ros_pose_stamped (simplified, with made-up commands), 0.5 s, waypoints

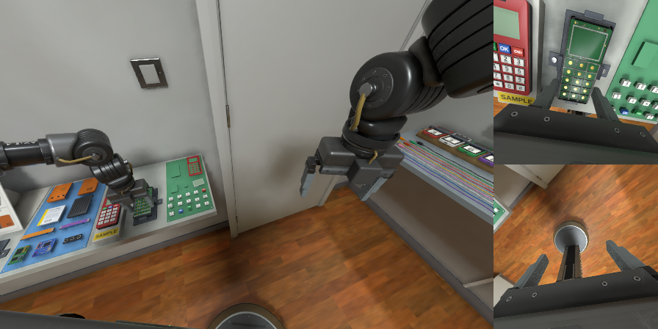R 353 -158 320, 0 0 -100, 0 -100 0, 110. L 450 437 43, 0 0 -100, 41 -91 0, 63. Camera 132 6 596, 72 5 -69, 7 -100 0
right_pose: {position: {x: 0.3532, y: -0.1579, z: 0.3203}, orientation: {x: -1.000, y: 0.000, z: -0.001, w: 0.001}}
right_gripper: {position: 0.1100}
left_pose: {position: {x: 0.4499, y: 0.4370, z: 0.0431}, orientation: {x: -0.978, y: -0.208, z: -0.002, w: 0.001}}
left_gripper: {position: 0.0630}

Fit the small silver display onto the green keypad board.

right_pose: {position: {x: 0.3534, y: -0.1580, z: 0.3202}, orientation: {x: -1.000, y: 0.001, z: -0.001, w: 0.001}}
left_pose: {position: {x: 0.5808, y: 0.2957, z: 0.0429}, orientation: {x: -0.965, y: -0.264, z: 0.000, w: 0.001}}
left_gripper: {position: 0.0550}
